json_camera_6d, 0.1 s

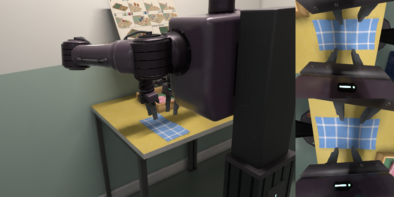R 112 57 1148, -7 96 26, -62 -25 75, 41. L 22 75 1117, 20 89 42, 43 30 -85, 43. Base. Camera 539, -6 -93 -35
{"right": {"position": [0.112, 0.057, 1.148], "rotation": [-0.785, 0.106, -0.611, -0.616, -0.246, 0.748], "gripper": 0.041}, "left": {"position": [0.022, 0.075, 1.117], "rotation": [0.883, -0.347, 0.317, 0.425, 0.304, -0.853], "gripper": 0.043}, "base": [0.000, 0.000, 0.000]}

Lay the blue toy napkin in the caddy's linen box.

{"right": {"position": [0.104, 0.056, 1.153], "rotation": [-0.843, 0.066, -0.534, -0.530, -0.272, 0.804], "gripper": 0.041}, "left": {"position": [0.026, 0.077, 1.111], "rotation": [0.833, -0.385, 0.397, 0.514, 0.272, -0.813], "gripper": 0.043}, "base": [0.000, 0.000, 0.000]}
